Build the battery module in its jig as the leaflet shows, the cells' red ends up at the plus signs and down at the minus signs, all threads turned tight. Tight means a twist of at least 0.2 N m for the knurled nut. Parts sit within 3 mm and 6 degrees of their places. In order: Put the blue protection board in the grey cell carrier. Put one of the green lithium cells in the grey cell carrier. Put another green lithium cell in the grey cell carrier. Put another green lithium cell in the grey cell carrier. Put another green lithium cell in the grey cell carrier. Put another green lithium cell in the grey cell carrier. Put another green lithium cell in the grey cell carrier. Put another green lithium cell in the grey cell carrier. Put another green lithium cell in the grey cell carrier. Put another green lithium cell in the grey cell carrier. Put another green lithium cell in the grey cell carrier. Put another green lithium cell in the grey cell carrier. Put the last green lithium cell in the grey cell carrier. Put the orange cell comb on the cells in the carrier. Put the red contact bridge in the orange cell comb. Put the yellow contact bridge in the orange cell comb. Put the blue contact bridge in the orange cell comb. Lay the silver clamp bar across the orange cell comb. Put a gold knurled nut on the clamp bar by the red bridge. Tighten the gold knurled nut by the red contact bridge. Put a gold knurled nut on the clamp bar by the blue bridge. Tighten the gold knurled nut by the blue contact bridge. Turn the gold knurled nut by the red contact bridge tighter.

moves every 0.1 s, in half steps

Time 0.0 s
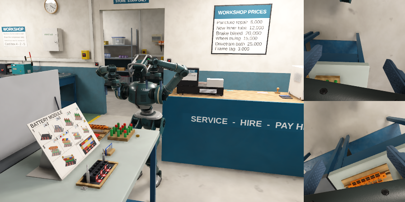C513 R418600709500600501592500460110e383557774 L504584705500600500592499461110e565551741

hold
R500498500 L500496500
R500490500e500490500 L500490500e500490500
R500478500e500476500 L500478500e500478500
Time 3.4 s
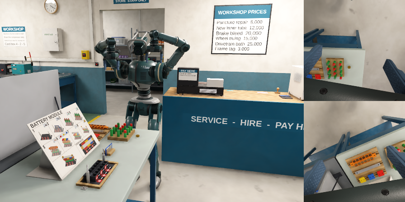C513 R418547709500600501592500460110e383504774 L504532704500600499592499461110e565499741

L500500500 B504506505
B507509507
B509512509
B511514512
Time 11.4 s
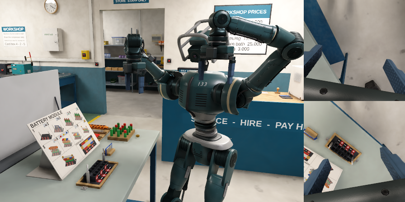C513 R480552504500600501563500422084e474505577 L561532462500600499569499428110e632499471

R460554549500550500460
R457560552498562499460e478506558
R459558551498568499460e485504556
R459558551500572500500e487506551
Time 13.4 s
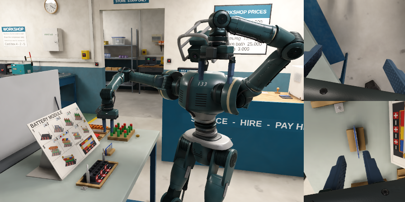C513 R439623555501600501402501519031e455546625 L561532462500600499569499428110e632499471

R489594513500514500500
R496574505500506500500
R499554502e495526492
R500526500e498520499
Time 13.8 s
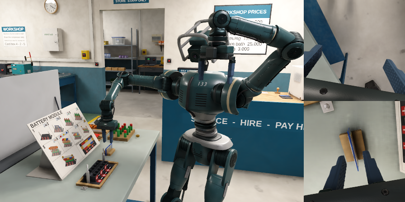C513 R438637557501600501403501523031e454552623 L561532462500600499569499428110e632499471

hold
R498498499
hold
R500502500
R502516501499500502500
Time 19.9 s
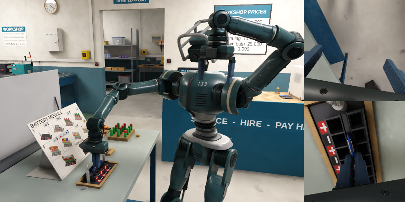C513 R435645501499600500402499521005e456562568 L561532462500600499569499428110e632499471

hold
hold
hold
R500486500
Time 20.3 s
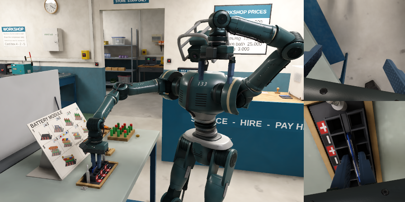C513 R435645501499600501402499521016e456562568 L561532462500600499569499428110e632499471

R499464502e496472505
R501444515500500500515
R508434540498500499500
R513440567497500501500
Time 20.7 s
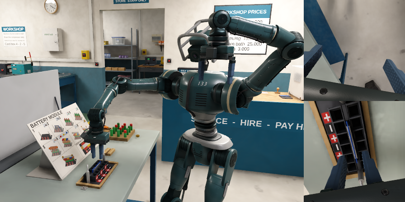C513 R436633507499600499402499521031e453555574 L561532462500600499569499428110e632498471

R518456588496500500500
R523474603494500500500
R523486607491500501500
R523492607491498501500
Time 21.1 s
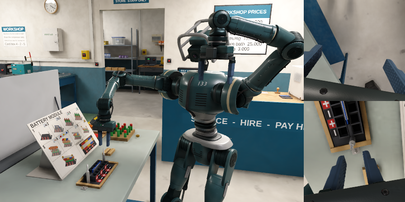C513 R440627529498600494402499521031e450549600 L561532462500600499569499428110e632498471

R525496608493498502500
R524498610493500502500
R522498611494500500500
R522496609492500499500
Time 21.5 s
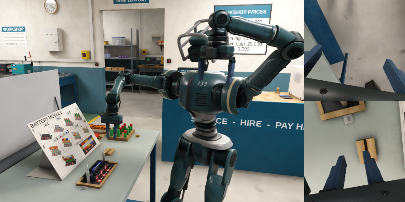C513 R445626552497599488402499521031e455551627 L561532462500600499569499428110e632498471

R522496609491500501500
R522496609493500502500
R523496607493500502500
R522498609493500502500e612554603
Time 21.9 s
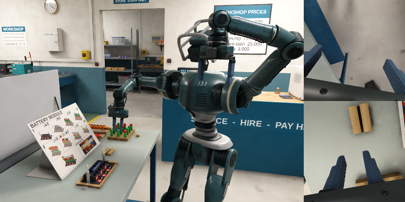C513 R451625575496598481402500520031e473559654 L561532462500600499569499428110e632498471

R522498609493500502500e625560589
R523500607493500502500e631554572
R521504607496500500500e630540556
R518510593498502499500e608524537
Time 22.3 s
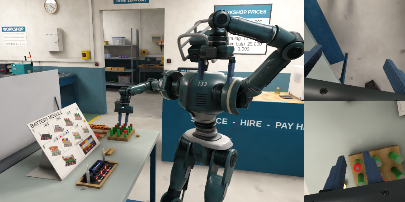C513 R455625598495597476402500521031e501570670 L561532462500600499569499428110e632499472

R514516565498502499500e576514520
R508516535
R503510514
hold
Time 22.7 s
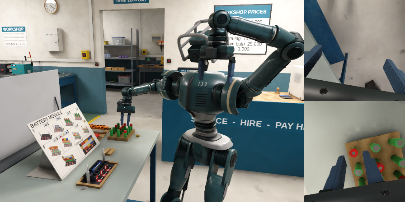C513 R457628605495597475402500521031e512572673 L561532462500600499569499428110e632499472

hold
hold
R500504496519498496500
R502508494535498492500
R502520494535498492500
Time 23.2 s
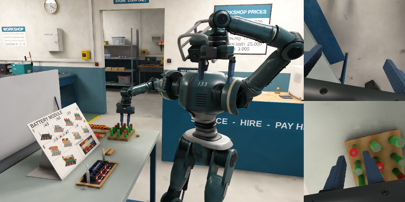C513 R457629604498599488402500520031e503569671 L561532462500600499569499428110e632499472

R501530498528500494500
R501536503517500496500
R500538500e480500490
R500536500
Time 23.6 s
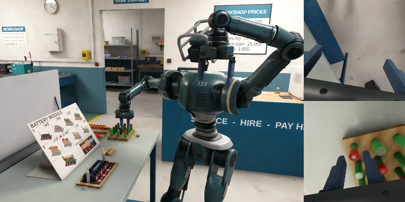C513 R457636604501600502402501520031e493566667 L561532462500600499569499428110e632499472

R500530500499500502469
R500518500
hold
R500500500
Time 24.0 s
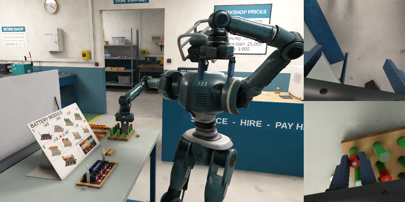C513 R457640604500600501402500520017e492565667 L561532462500600499569499428110e632499471

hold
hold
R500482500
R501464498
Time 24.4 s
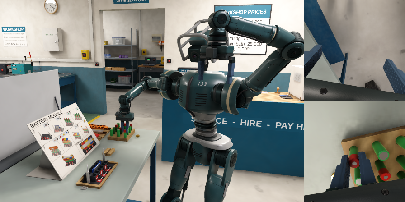C513 R457638604500600501402500520017e492565667 L560532462500600499569499428110e632499471

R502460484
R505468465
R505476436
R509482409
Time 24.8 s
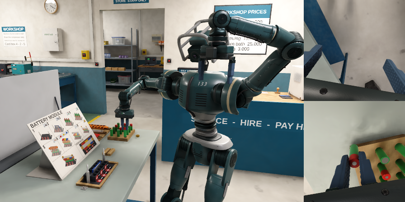C513 R458631594500600501402500520017e486564664 L561532462500600499569499428110e632499471

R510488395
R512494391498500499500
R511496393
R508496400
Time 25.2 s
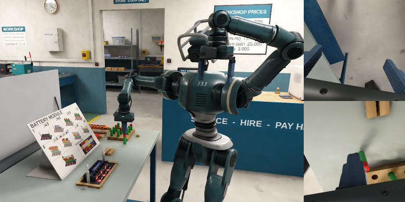C513 R460630571500600501402500520000e466557646 L561532462500600499569499428110e632499471

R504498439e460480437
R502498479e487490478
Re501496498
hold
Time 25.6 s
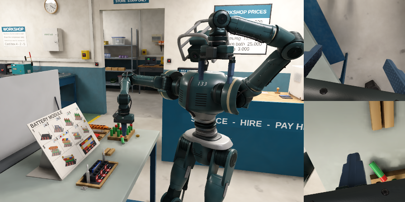C513 R461630566500600501402500520000e460554638 L561532462500600499569499428110e632498471

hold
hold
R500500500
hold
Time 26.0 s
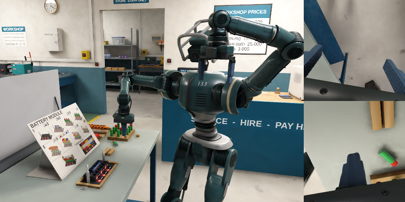C513 R461630566500600501402500520000e460554638 L561532462500600499569499428110e632499471

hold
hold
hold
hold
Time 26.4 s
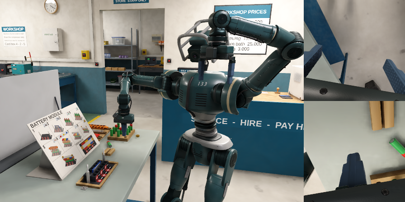C513 R461630566500600501402500520000e460554638 L561532462500600499569499428110e632499471

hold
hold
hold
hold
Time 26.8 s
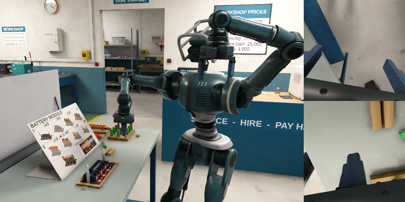C513 R461630566500600501402500520000e460554638 L561532462500600499569499428110e632499471

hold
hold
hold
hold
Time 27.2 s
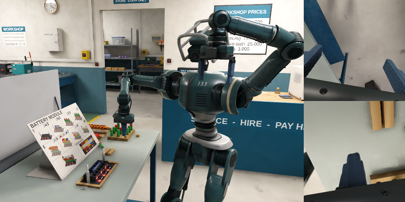C513 R461630566500600501402500520000e460554638 L561532462500600499569499428110e632499471

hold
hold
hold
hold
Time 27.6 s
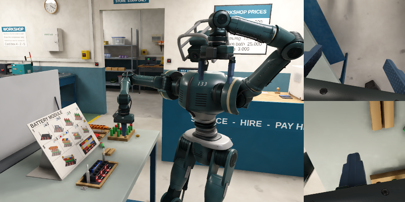C513 R461630566500600501402500520000e460554638 L561532462500600499569499428110e632499471

hold
R481506504500494500533
R461512506500486500500
R440518511500472500500
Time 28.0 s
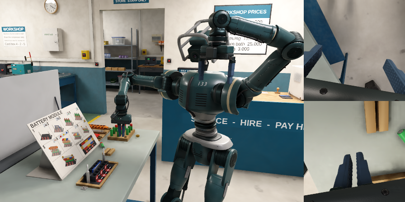C513 R455631567500600501401500512014e461554638 L561532462500600499569499428110e632499471

R426522514500460500500
R416526517500452500500
R413528516499450502500
R417530515499450502500
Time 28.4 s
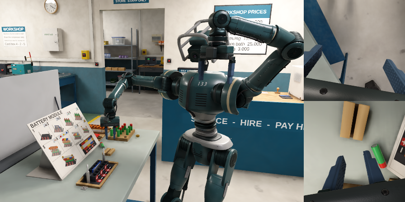C513 R437637571500600500403500478033e460555637 L561532462500600499569499428110e632499471

R423532516499456502500
R446532512500470500500
R467528507500486500500
R486516503499494502500
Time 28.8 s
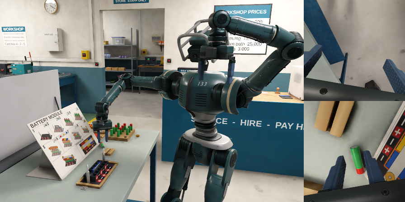C513 R427644573501600500408501460033e458556633 L561532462500600499569499428110e632499471

R496506500499498502500
hold
hold
R500520500
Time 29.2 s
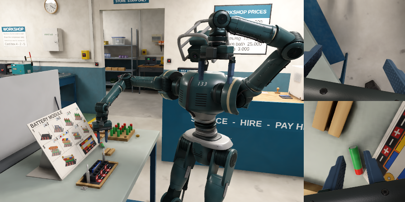C513 R427644573500600500409500459033e458557633 L561532462500600499569499428110e632499471

R499538502500502500500
R499542502
R500534500
R503520499
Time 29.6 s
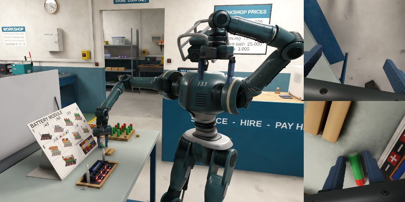C513 R427652573500600500408500460033e456559630 L561532462500600499569499428110e632499471

R500506500
hold
R500500500500500500467
R500500500
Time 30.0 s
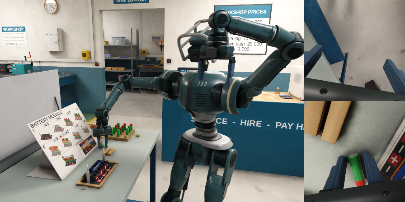C513 R427653573500600500408500460026e456559630 L561532462500600499569499428110e632499471

hold
hold
hold
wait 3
R505482498
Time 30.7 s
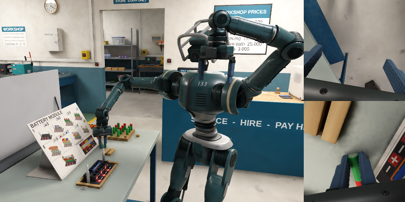C513 R427653573500600500408500460017e456559630 L561532462500600499569499428110e632499471

R517464494500498500500
R543458482500490500500
R569464471500482500500
R585476464500476500500
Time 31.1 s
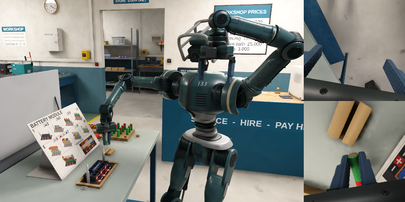C513 R436645569500600500411500454017e458557633 L561532462500600499569499428110e632499471

R592486462500474500500
R594494461500474500500
R595498459501474498500
R592502460501474498500e480498458
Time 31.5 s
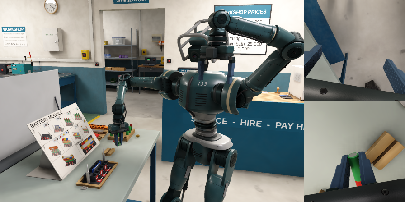C513 R456643561500600500422500437017e456557629 L561532462500600499569499428110e632498471

R585506464500476500500e479498453
R563512475500484500500e484502458
R541516483
R518512492
